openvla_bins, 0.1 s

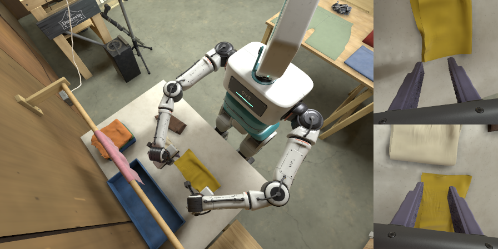R -70 195 1079, 23 25 94, 72 -69 1, 44. L 93 374 989, 23 24 94, 72 -69 0, 44. Base. Camera 1152, -4 -42 -91

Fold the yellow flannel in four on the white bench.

128 127 128 127 127 128 88 128 127 128 127 127 127 88 128 128 128
